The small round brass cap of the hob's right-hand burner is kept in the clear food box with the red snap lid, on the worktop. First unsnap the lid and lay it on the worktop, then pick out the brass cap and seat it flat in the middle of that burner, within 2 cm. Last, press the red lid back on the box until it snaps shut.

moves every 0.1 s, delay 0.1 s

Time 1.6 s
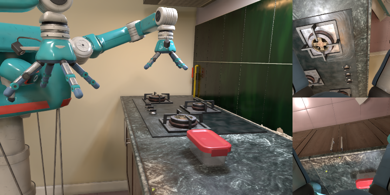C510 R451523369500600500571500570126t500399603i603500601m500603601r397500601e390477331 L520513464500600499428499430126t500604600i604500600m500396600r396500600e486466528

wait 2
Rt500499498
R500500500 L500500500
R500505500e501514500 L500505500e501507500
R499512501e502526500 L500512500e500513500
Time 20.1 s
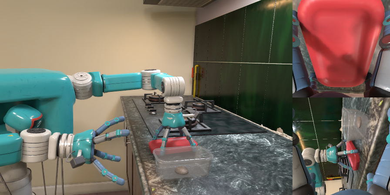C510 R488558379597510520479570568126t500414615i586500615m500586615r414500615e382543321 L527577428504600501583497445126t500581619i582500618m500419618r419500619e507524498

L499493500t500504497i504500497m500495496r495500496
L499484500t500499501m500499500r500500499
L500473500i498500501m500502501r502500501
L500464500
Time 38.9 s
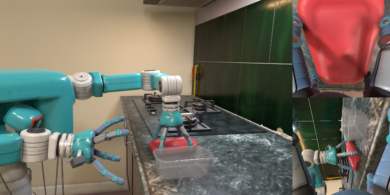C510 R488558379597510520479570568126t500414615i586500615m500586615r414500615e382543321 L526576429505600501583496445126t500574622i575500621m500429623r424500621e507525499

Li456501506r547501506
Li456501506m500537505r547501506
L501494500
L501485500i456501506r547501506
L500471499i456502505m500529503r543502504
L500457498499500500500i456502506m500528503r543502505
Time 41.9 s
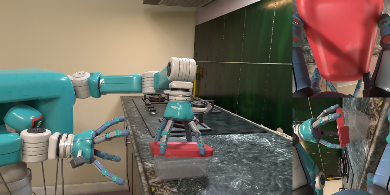C510 R488558379597510520479570568126t500414615i586500615m500586615r414500615e382543321 L524560388496599484579493439126t500574622i575500621m500433624r428500623e509526465

L497500494i453512504m503516503r541512504
L499499493502500499500t501468505i452512504m503515503r541512504
L499499493505500500500t501468505i452512504m503515503r541512504
L498500494507500500500t501468505i452512504m503514503r540513504
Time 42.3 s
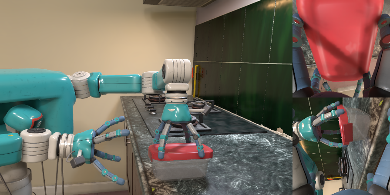C510 R488558379597510520479570568126t500414615i586500615m500586615r414500615e382543321 L523561385500599488579492439126t500574622i575500621m500432624r428500623e509525460

L498502495509500500500i452512504m503515503r540513504
L499502497507500500500t501468505i452513504m503515503r540513504
Lt501468505i452513504m503515503r540513504
L499499501501500500500t501468505i451513504m503515503r539513504
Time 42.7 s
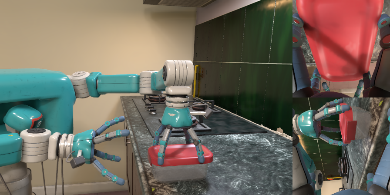C510 R488558379597510520479570568126t500414615i586500615m500586615r414500615e382543321 L523562383500600497579498438126t500574622i575500621m500432624r428500623e507524454

Lt501467505i451513504m503515503r539514504
Lt501467505i451513504m503515503r539514504
L499500501t501467505i451513504m503515503r539514504
L499503501t501467505i451513504m503515503r539515504
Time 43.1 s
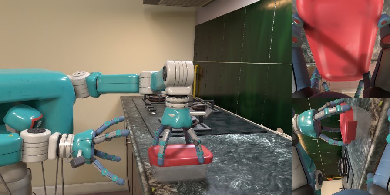C510 R488558379597510520479570568126t500414615i586500615m500586615r414500615e382543321 L523563383500600498579499438126t500574622i575500621m500432624r428500623e507524454

L500505501t501467505i451513504m503515503r539515504
L500507500t501467505i451513504m503515503r538515504
L500511501t501467505i451513504m503515503r538515504
L500514501t501467505i451513504m503515503r537515504
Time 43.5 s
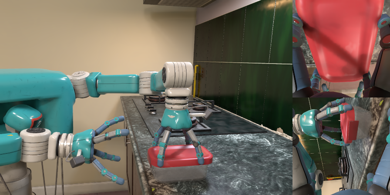C510 R487558380597510520479570568126t500414615i586500615m500586615r414500615e382543321 L523564383501600497579498438126t500574622i575500621m500431623r429500623e507525454

L500515501t500474505i455500506m500539503r543500504
L500515501501500501500
hold
hold
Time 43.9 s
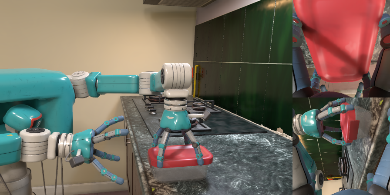C510 R487558380597510520479570568126t500414615i586500615m500586615r414500615e382543321 L522565383501600496579497439126t500575621i575500621m500434624r432500624e507525454

hold
L501506501
L500499500
L500496500
L500492501500503500500
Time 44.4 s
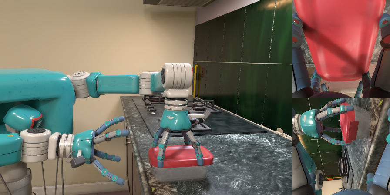C510 R488558379597510520479570568126t500414615i586500615m500586615r414500615e382543321 L522564383500600497579498439126t500575621i575500621m500435624r433500624e507525454

L501487503500509500500
L503483505500515500500
L508486510500518500500
L513490515500519500500
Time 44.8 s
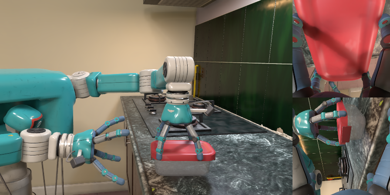C510 R488558379597510520479570568126t500414615i586500615m500586615r414500615e382542321 L523559384500600497568498427126t500575621i575500621m500435625r433500624e507523454

L517494519500518500500
L518497521500518500500
L518498521500519500500
L519498521500518500500
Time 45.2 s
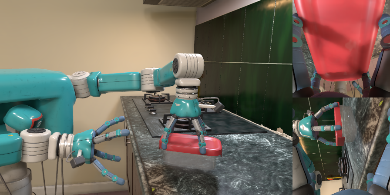C510 R488558379597510520479570568126t500414615i586500615m500586615r414500615e382542321 L531558392499600497545498411126t500575621i575500621m500435625r433500624e508522459

L519498521500518500500
L518499521500519500500
L519498521500519500500
L519498521500518500500
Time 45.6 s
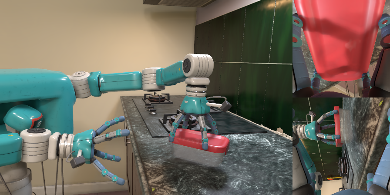C510 R488558379597510520479570568126t500414615i586500615m500586615r414500615e382542321 L540558402498600497515497401126t500575621i575500621m500435625r433500624e509521466

L519498522500518500500
L518499521500519500500
L517500520500519500500
L515501517501519500500
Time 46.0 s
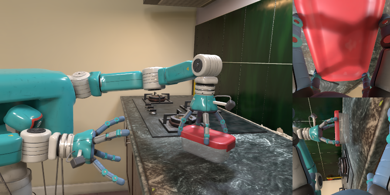C510 R488558379597510520479570568126t500414615i586500615m500586615r414500615e382543321 L548558410497600497491497400126t500575621i575500621m500435625r433500624e510521470

L512505513500518500500
L507508509500518500500
L503508505500519500500
L501506502500519500500
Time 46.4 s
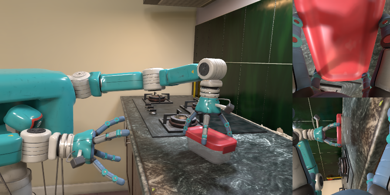C510 R488558379597510520479570568126t500414615i586500615m500586615r414500615e382543321 L552562415496600499460497408126t500574621i575500621m500435625r433500624e510522472

L500505500500518500500
L499504501500516500500
L499503501500510500500
L499503501
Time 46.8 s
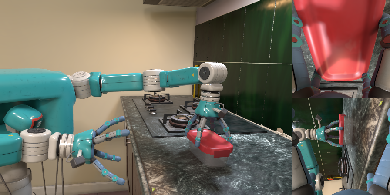C510 R488558379597510520479570568126t500414615i586500615m500586615r414500615e382543321 L552564415496600499442497419126t500575621i575500621m500435625r433500624e510523471

L499503501500501500500
hold
hold
L498503501t500486504i478501506m500518503r520501504
L498504501t500499500i500500501m500500501r500500501
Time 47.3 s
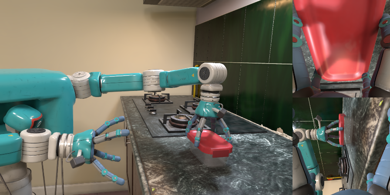C510 R488558379597510520479570568126t500414615i586500615m500586615r414500615e382543321 L553564415496600498440496420126t500575621i575500621m500435625r433500624e510524472

Lt500501500i501500499m500499500r499500500
Lt500502500i501500499m500498500r498500500
Lt500503500i501500499m500498500r497500500
Lt500506497i506500496m500489496r491500496
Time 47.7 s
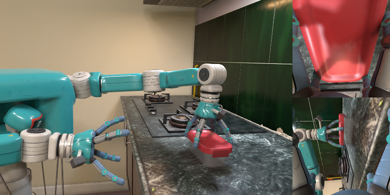C510 R488558379597510520479570568126t500414615i586500615m500586615r414500615e382543321 L552565415496600498440497420126t500579620i580500618m500431624r429500624e510524472

L499499500t500510492i514500490m500481489r486500491
L499496500i515500489m500485491
L500489500t500503497i507500495m500491494r491500494
L500482500i498500501
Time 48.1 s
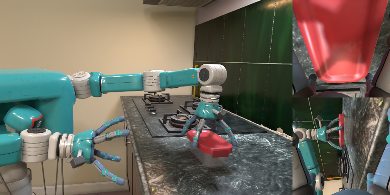C510 R488558379597510520479570568126t500414615i586500615m500586615r414500615e382543321 L552565415496600499440497420126t500588613i592500611m500416616r418500617e510524472

L499472501t500498502i495500503
L500463501i494500504
L500459501i496500503
L499461500
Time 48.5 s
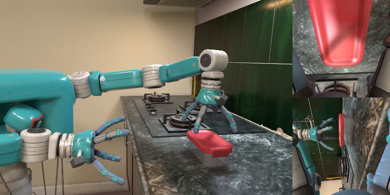C510 R488558379597510520479570568126t500414615i586500615m500586615r414500615e382542321 L553550415496600499440497420126t500586615i587500614m500414615r415500615e509517469

L499469500e495479492
L500478500
L500487501
hold
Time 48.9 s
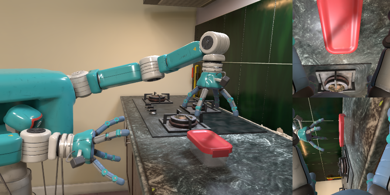C510 R488558379597510520479570568126t500414615i586500615m500586615r414500615e382542321 L553541415496600499440497420126t500586615i586500615m500414615r415500615e508511466

hold
hold
hold
hold
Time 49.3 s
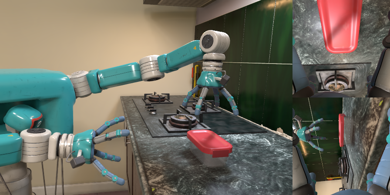C510 R488558379597510520479570568126t500414615i586500615m500586615r414500615e382543321 L553540415496600499440497420126t500586615i586500615m500414615r415500615e507510466

hold
hold
hold
hold
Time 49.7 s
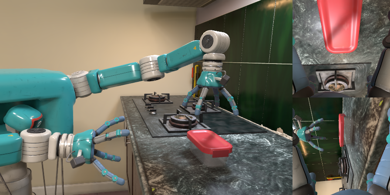C510 R488558379597510520479570568126t500414615i586500615m500586615r414500615e382543321 L553540415496600499440497420126t500586615i586500615m500414615r415500615e507510466

done
